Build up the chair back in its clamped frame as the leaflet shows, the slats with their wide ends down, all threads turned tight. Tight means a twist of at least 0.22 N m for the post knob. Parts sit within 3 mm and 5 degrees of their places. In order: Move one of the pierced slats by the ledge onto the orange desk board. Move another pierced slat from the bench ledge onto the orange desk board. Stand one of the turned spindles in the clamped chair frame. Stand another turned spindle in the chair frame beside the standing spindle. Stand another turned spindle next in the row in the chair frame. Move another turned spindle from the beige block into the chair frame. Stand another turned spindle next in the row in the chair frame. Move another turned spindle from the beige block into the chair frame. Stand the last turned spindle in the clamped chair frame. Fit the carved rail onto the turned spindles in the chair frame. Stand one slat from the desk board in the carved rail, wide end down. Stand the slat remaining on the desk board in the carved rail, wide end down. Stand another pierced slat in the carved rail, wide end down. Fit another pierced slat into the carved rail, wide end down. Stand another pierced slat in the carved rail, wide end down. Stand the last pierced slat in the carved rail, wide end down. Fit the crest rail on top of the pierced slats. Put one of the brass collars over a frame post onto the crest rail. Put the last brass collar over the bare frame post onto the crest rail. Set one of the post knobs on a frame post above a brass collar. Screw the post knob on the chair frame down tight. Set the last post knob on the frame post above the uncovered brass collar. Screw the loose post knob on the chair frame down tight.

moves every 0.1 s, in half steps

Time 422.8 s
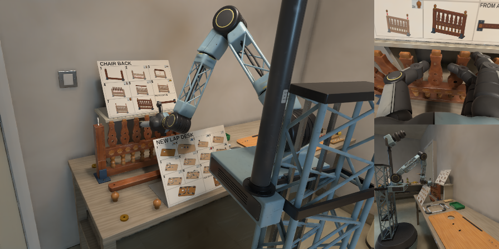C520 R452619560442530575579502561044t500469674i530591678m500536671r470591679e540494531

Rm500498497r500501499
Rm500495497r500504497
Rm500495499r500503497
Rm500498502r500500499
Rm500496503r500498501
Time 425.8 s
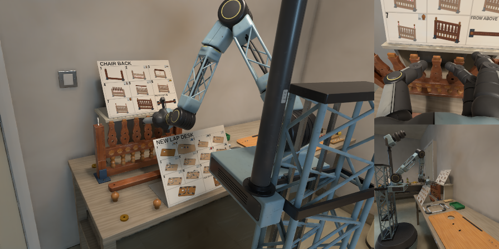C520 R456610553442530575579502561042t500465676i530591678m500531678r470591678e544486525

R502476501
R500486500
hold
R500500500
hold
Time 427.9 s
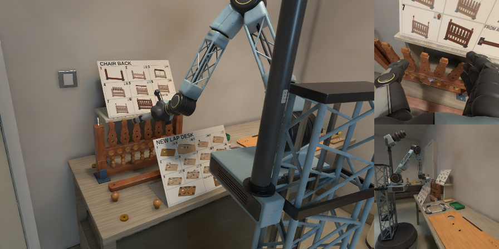C520 R454605547439547564568489573133t500420676i530576678m500576678r470577678e553472509

R480482463488462464500t500507500i500489500m500489500r500489500e547452436
R480486461490460464500t500506500i500489500m500489500r500489500e537462445
R480496461491458467500t500507500i500489500m500489500r500489500
R480508463493460468500t500508500i500489500m500488500r500489500
R483516466496464471500t500508499i500488500m500488500r500489500
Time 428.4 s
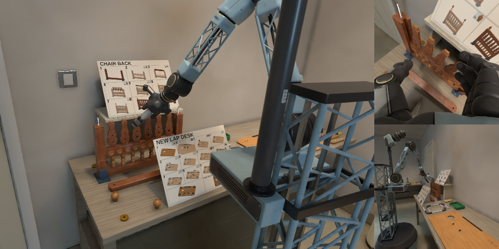C520 R448604536440571537532478592106t500430677i530560678m500559678r470560678e559463495

R485522471497472478500t500509499i500488500m500488500r500488500
R491524478498478482500t500510500i500488500m500488500r500488500
R492524482500482483500t500510500i500488500m500488500r500488500
R492522480501484485500t500511500i500490500m500495500r500489500
R492522480501484485500t500511500i500495500m500495500r500495500
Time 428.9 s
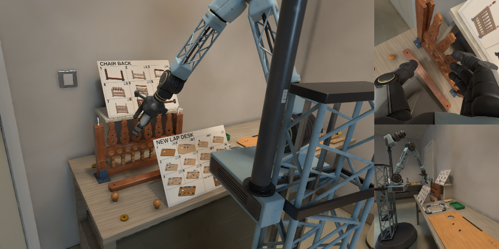C520 R445610529447581525507475597077t500443676i530543678m500543678r470543678e550463488

R495528483501484485500t500510500i500496500m500496500r500496500
R492532482501484485500t500510500i500498500
R494534483501486485500t500506500i500499500m500499500r500499500
R494534481502486484500t500507499i500495499m500495499r500495499
R494534481502484484500t500501500i500499500m500499500r500499500
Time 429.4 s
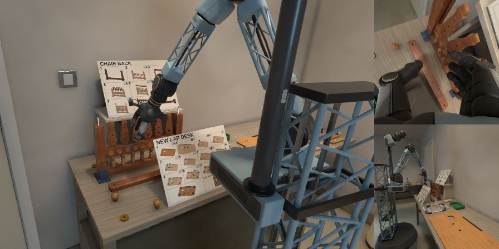C520 R444619524455588518489474596061t500454676i530539678m500539678r470539678e537465480

R490550475503480480500t500504500e439526480
R489570471503474474500t500507499i500498500m500498500r500498500e427536484
R486584467503472469500t500501500i500501500m500501500r500501500e413548483
R483592466501470468500t500501500e402558482
R483594470500472470500e402566483
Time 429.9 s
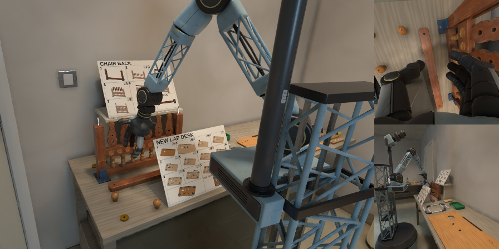C520 R441638516474596511461479589056t500459676i530538678m500538678r470538678e516476476

R481590476500476472500
R483580483498480476500
R484570492498486482500
R485558499498492487500
R489544502499496491500
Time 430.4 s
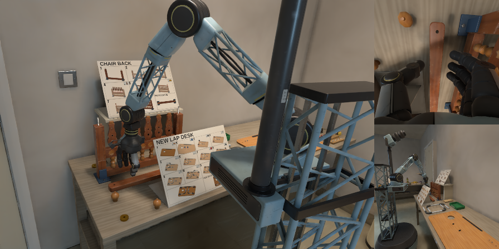C520 R436660512493600507443490582057t500458676i530538678m500538678r470539678e497494475

R493530502499498496500
R497514501
R500502500500500500500
hold
hold
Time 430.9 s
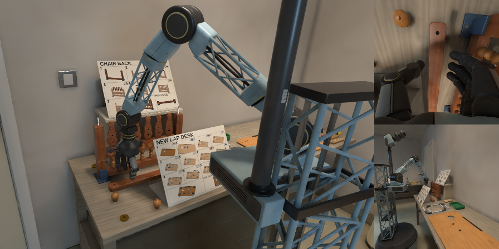C520 R435664513496600507442492581057t500458676i530538678m500538678r470539678e494498475

R515504512
R533510525
R548514537
R556516540
R564518547500502500500
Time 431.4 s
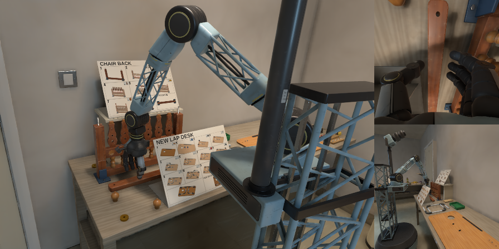C520 R445667519496600507442492581057t500458676i530538678m500538678r470539678e496497482

R571522551
R567522550
R559520543
R546522532498500499500
R532524524
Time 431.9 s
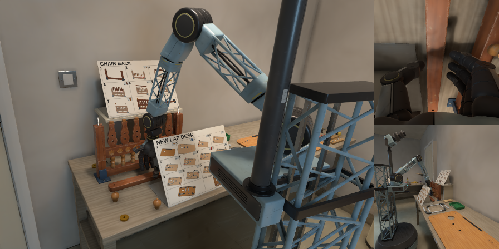C520 R461672531496600506443492582057t500458676i530538678m500538678r470539678e502498496

R517530512
R506530502
R500518500
R500506500
hold
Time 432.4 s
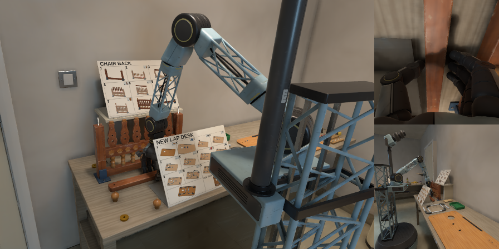C520 R463678533496600506443493582056t500459675i530538678m500538678r470539678e501502500

hold
Rt500501500i500498500m500498500r500498500
Rt500505500i500495500m500495500r500495500
Rt500508500i500491500m500492500r500491500
Rt500511500i500490500m500490500r500489500
Rt500510500i500495500m500495500r500495500
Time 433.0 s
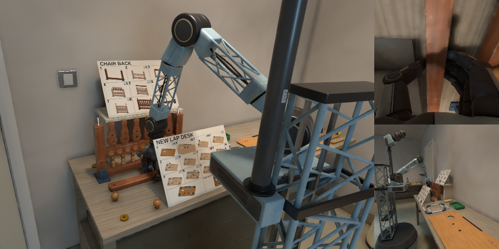C520 R463678533497600505443494582043t500464676i530530678m500530678r470530678e501502500

R499502502t500499500i500496500m500495500r500495500
Rt500509498i500495499m500496499r500496499
Rt500519494i500490497m500491497r500490497
R502498501t500528490i500487496m500488496r500487496
R500480500t500527491
R498456499t500527491i500486496m500487496r500486496
R487434495
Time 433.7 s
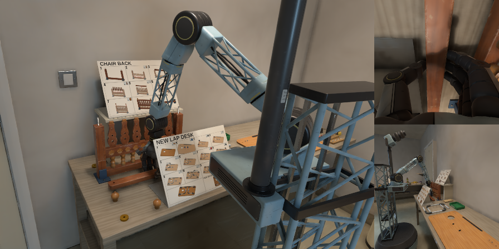C520 R463674533496600506443493582040t500465675i530529678m500529678r470529678e503499498

R474420490
R462410488
R458404487
R457400484
R455400484502500501500
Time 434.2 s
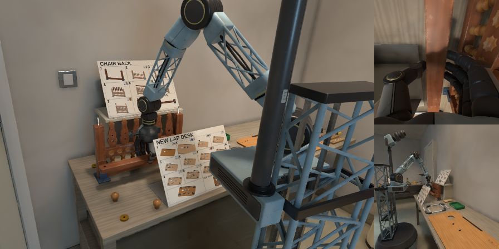C520 R453650530496600506443493582040t500466675i530529678m500529678r470529678e509485486

R456400486
R456402486500500500500
R456402486
R454402485
R455402484
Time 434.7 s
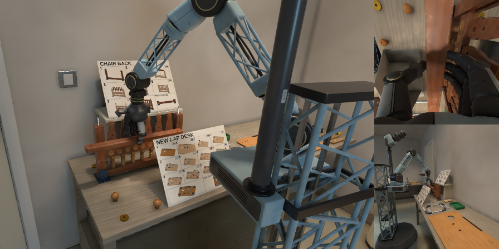C520 R441623526495600507443492582040t500466675i530529678m500529678r470529678e517475475

R459404485
R462412488
R464420489
R469432491
R474442490
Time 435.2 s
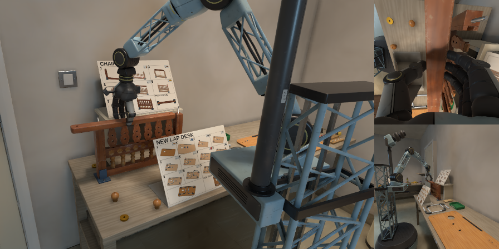C520 R431600522495600507443492582040t500466675i530529678m500529678r470529678e522471470

R479452492
R485464495
R492480497
hold
hold
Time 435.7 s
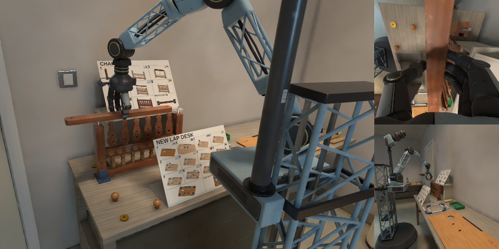C520 R427593521495600507443492582040t500466675i530529678m500529678r470529678e522470469

hold
R510496519
R517496540
R524494558
R528496568e503504522
